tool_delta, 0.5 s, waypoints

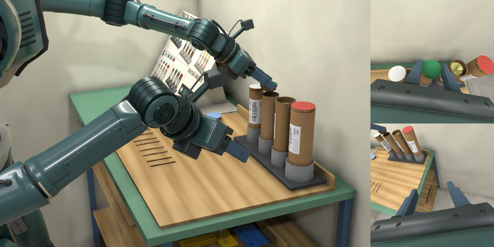R 61 413 869, 56 64 53, 70 -1 -71, 67. L 202 441 1321, 78 62 6, 8 -1 -100, 42. Base. Camera 656, -1 38 92, 100 3 0

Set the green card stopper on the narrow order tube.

R500500500 L490500515500500500494
